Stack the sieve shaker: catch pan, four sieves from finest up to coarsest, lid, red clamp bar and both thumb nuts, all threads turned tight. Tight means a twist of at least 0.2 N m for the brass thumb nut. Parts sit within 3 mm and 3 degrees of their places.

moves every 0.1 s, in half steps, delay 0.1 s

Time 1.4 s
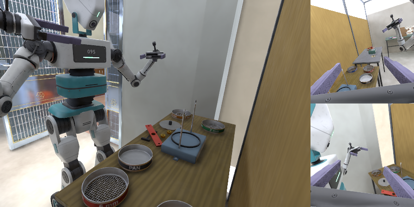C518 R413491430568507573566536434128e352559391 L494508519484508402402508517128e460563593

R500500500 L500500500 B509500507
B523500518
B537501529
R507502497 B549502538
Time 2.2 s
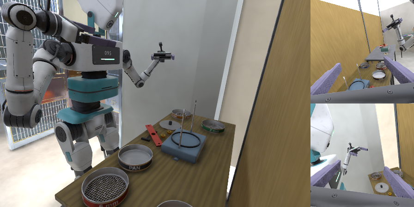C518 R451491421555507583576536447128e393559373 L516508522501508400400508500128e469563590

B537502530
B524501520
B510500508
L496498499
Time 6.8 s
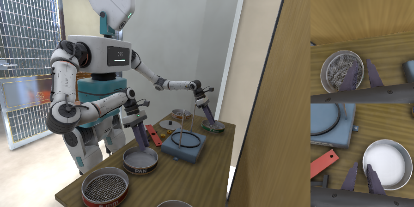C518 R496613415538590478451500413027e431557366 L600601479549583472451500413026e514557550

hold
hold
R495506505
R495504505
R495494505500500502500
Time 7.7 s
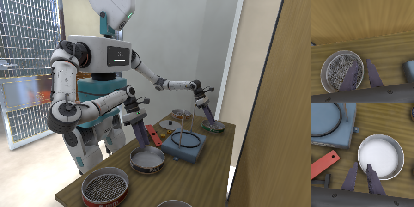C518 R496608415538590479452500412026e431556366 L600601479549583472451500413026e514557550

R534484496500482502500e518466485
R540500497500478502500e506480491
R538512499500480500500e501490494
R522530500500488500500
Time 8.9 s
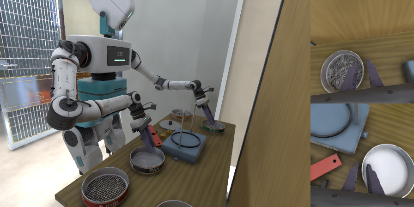C518 R505615415541590486467500406027e433552364 L600601479549583472451500413026e514557550

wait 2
R506498499
R510498498
R508498497
hold
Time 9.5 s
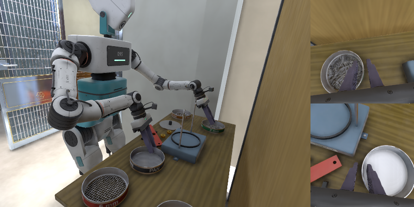C518 R506615415541590486467500406027e434552364 L600601479549583472451500413026e514557550

hold
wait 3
R498502502
hold
R498500500
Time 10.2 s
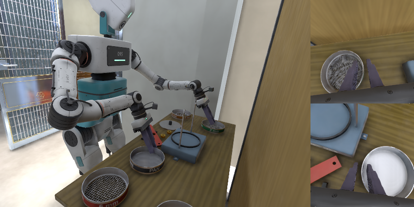C518 R506615415541590486467500406027e434551364 L600601479549583472451500413026e514557550

hold
hold
R500500500500500500473
hold
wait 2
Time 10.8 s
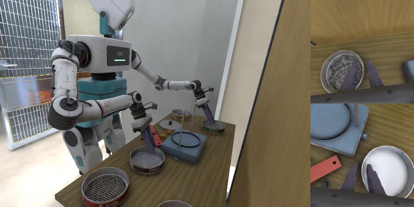C518 R506615415541590486467500406027e434551364 L600601479549583472451500413026e514557550

hold
hold
R500498500
R500490500
R500476500500498500500
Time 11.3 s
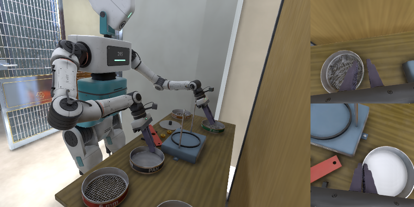C518 R506615415541590486467500406004e434551364 L600601479549583472451500413026e514557550

R503450506498494498500
R505432515498488498500
R511428539498484500500
R515436562498482500500
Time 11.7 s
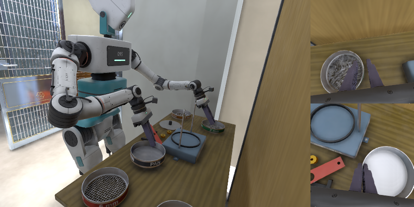C518 R506606416542590488472501404004e435548362 L600601479549583472451500413026e514557550

R525454583498480500500e574494539
R533476594498478500500e576498551
R539490595498478500500e572504560
R545496591498480498500e566504563
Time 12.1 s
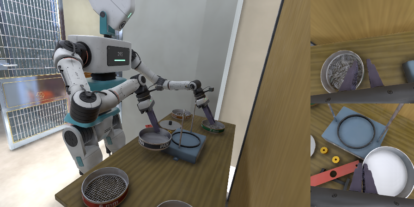C518 R511596433543590495486501401004e449547370 L600601479549583473451500413026e514557550

R554500586500480498500e560498562
R566500575500478498500
R581502555498478498500
R591502530498480498500
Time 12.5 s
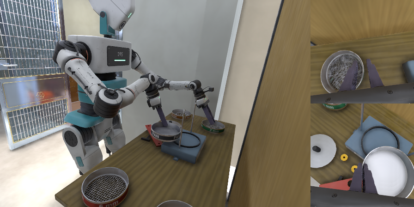C518 R523596452543590502502501400004e462547383 L600601479549583473451500413026e514557550

R586502505500482498500
R573500487500486498500
R549500481498490498500
R529498483498494498500
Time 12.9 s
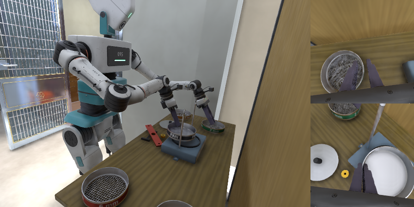C518 R541598455542590508516501401004e468544389 L600601479549583472451500413026e514557550

R514498489
hold
hold
R500496500496500499500
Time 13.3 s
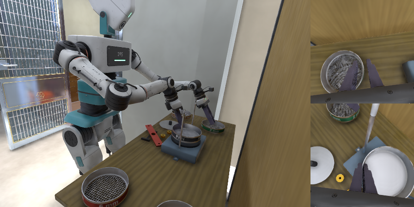C518 R545598453542590509519501402004e469543389 L600601479549583472451500413026e514557550

hold
R500498498
hold
hold
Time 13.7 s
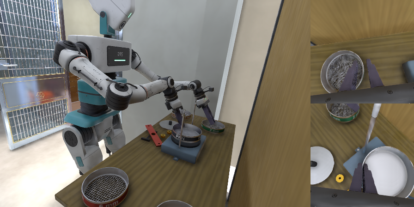C518 R545598453543590508519500402004e469543389 L600602479549583472451500413026e514557550

R500504500498500498500 L500510500
R500512500 L500524502
R500518500 L500544502
R500518498 L502552500
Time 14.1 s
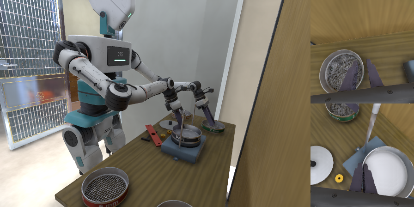C518 R545599453543590508519500402004e468543389 L600604479549583472451500413026e513558550

R500516498 L500546500
R500512498 L500532502
L500514500
L500504500
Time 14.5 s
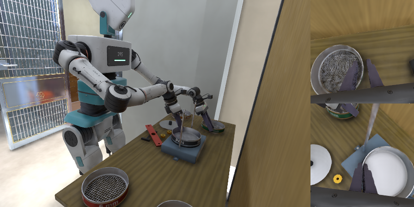C518 R546603452543590508519500402004e468545390 L600614480549583472451500413026e512560549

hold
hold
R500498500
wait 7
R500498500498500498522 L500500500500500500474
R500500500500500500500
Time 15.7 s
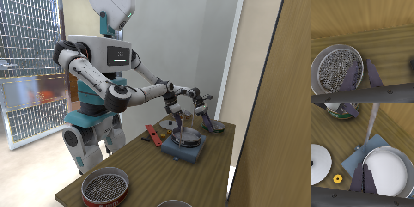C518 R546603453543590508519500402004e468545390 L600614480549583472451500413026e512560549

hold
hold
hold
hold
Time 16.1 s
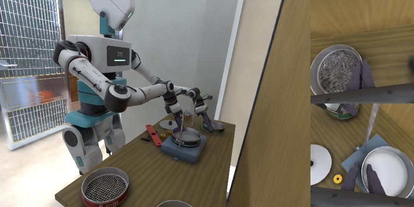C518 R546603453543590508519500402026e468545390 L600614480549583472451500413004e512560549

hold
R500494500 L500492500
R500484500 L498480500
R498466498498502500500 L497458492500502500500
R495448495498504500500 L491438483502508500500
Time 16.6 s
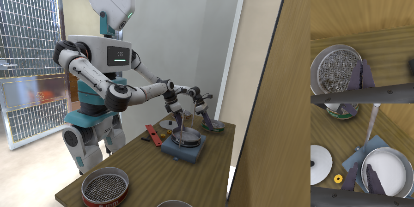C518 R545601453543590508519500402026e468544390 L600611479549583472451499413004e512560549

R485448482500510502500 L480420469502514500500
R468462459501516504500 L469414453500518500500
R452480437501524504500 L465416439500520500500
R439494422501528506500 L461422432500520500500
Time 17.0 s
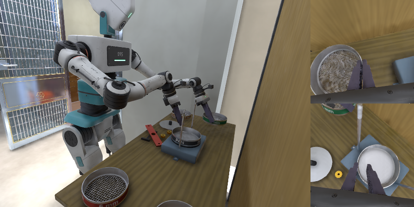C518 R541591446542591504509500400026e468540386 L595594471545583467442500419004e515556549

R433504412501530506500 L457428429500518500500
R431510411501530504500 L454434425500518500500
R431514411499532504500 L449446420500520500500
R431514413499532504500 L446456416500520500500
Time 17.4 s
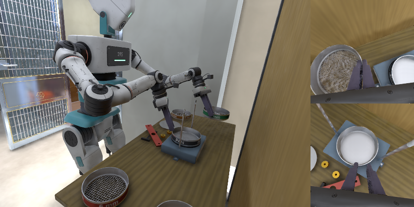C518 R526592428540592496487501401026e456542373 L585579455540583461431499428004e520551542

R431514413498530502500 L442468415500518500500e504494442
R431516413498530502500 L437480412500518498500
R431516413498532502500 L432492415500520498500
R431516413498532500500 L427504422500520500500
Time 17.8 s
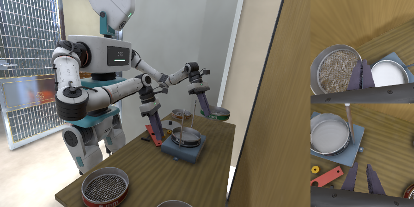C518 R511595408536592486464500407026e441543362 L572573436534583456421500438004e521549530

R431516413498530498500 L419518433500518500500
R433516412498530498500 L411528445500518500500
R431516413498530498500 L405536466500520500500
R432516415498530498500 L402542487500520500500
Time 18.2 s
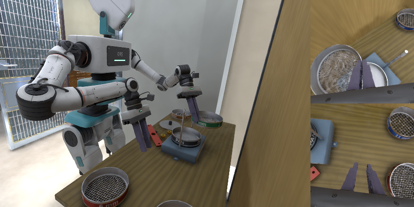C518 R496598389533592477443500418026e422540354 L553578422528583452413500450004e518551522

R437514420497530496500e422462482 L410544508500518500500e472544525
R442512427497526496500 L422540520500516500500
R455510443498520498500 L443532522500512500500
R471506463498512498500 L464520517500508500500
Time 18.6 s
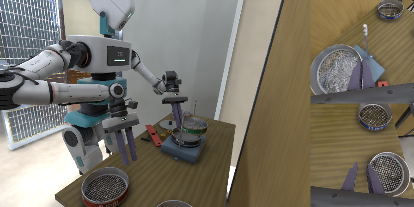C518 R482601372530590469427500431026e404532349 L535587425521583448408500462004e513560527

R486502480498506498500 L481510509
R495502493
L500500502
hold
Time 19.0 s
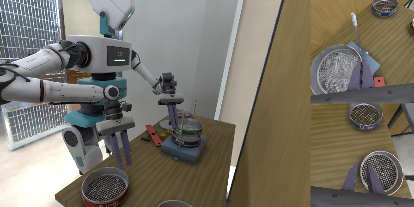C518 R480602368529590467425500434026e399529349 L531589426520583448407500464004e511562531

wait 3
R502498500
hold
R502500500
hold
